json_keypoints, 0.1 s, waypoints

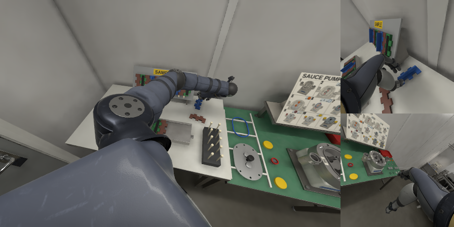R 478 -377 302, 26 0 -97, 97 -1 26, 96, tips 15 -12 123, 21 106 124, 4 106 125, -13 107 122, -28 104 102. L 589 452 108, 16 20 -97, 47 -88 -10, 26, tips 15 -26 124, 24 -67 125, 6 -68 125, -10 -40 66, -22 -40 59. Base. Head 60 52. Camera 88 65 680, 31 53 -79, 87 -50 0
{"right": {"points": [446.8, -376.8, 418.2, 421.9, -376.4, 287.3, 533.9, -377.2, 317.4], "thumb": [14.9, -12.1, 123.1], "index": [21.1, 105.7, 124.2], "middle": [4.0, 106.3, 125.3], "ring": [-12.5, 106.7, 121.6], "little": [-28.1, 104.4, 102.2]}, "left": {"points": [569.7, 428.6, 224.2, 600.2, 431.9, 105.9, 578.7, 472.4, 110.4], "thumb": [14.8, -26.2, 124.4], "index": [23.8, -66.9, 125.5], "middle": [6.1, -67.7, 125.4], "ring": [-9.9, -40.1, 66.0], "little": [-21.6, -39.5, 59.4]}, "base": [0.0, 0.0, 0.000], "head": [1.048, 0.908]}

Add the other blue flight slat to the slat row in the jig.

{"right": {"points": [447.0, -377.2, 418.9, 421.1, -377.2, 288.1, 533.4, -377.0, 317.4], "thumb": [14.9, -12.0, 123.1], "index": [21.1, 105.6, 124.3], "ring": [-12.6, 106.7, 121.6]}, "left": {"points": [579.3, 436.8, 197.8, 611.0, 444.1, 80.1, 585.3, 481.6, 84.3], "thumb": [14.8, -27.1, 124.0], "index": [23.7, -66.0, 125.0], "middle": [6.1, -67.2, 125.0], "ring": [-10.0, -41.0, 64.9], "little": [-21.0, -39.7, 58.9]}, "base": [0.1, 0.0, -0.001], "head": [1.045, 0.907]}
